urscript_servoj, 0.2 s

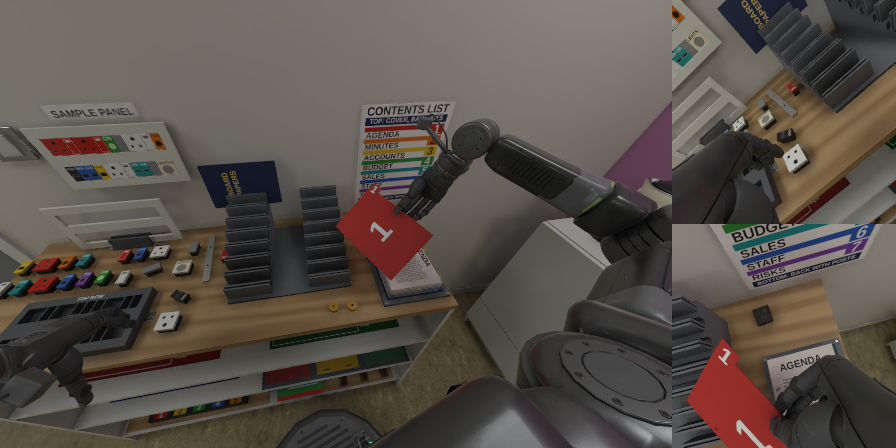R joints 66 82 -53 105 98 -81 86, 417 -368 222, -4 73 -68, 53 -56 -64, 0, tips 17 43 123, 21 55 125, 4 51 124, -12 48 120, -28 52 109. L joints 71 84 -75 137 62 -58 40, 359 268 143, 0 0 -100, -94 34 0, 96, tips 15 12 123, 21 -106 124, 4 -106 125, -13 -107 122, -28 -104 102. Torso joints 333. Base. Camera 75 -35 581, 67 -31 -67, -41 -91 1
servoj([1.1554, 1.4387, -0.9309, 1.8256, 1.7019, -1.4175, 1.4938]) # right
rq_move(255) # right
set_thumb([0.017, 0.043, 0.123]) # right
set_index([0.021, 0.055, 0.125]) # right
set_middle([0.004, 0.051, 0.124]) # right
set_ring([-0.012, 0.048, 0.120]) # right
set_little([-0.028, 0.052, 0.109]) # right
servoj([1.2432, 1.4627, -1.3139, 2.3871, 1.0893, -1.0104, 0.6936]) # left
rq_move(0) # left
set_thumb([0.015, 0.012, 0.123]) # left
set_index([0.021, -0.106, 0.124]) # left
set_middle([0.004, -0.106, 0.125]) # left
set_ring([-0.013, -0.107, 0.122]) # left
set_little([-0.028, -0.104, 0.102]) # left
set_torso([0.333])
set_base([0.000, 0.000, 0.0000])

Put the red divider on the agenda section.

servoj([1.0807, 1.5322, -0.9555, 1.7459, 1.8668, -1.3509, 1.4945]) # right
set_thumb([0.020, 0.076, 0.104]) # right
set_index([0.019, 0.034, 0.115]) # right
set_middle([0.004, 0.043, 0.119]) # right
set_ring([-0.012, 0.045, 0.119]) # right
set_base([0.000, 0.000, -0.0001])
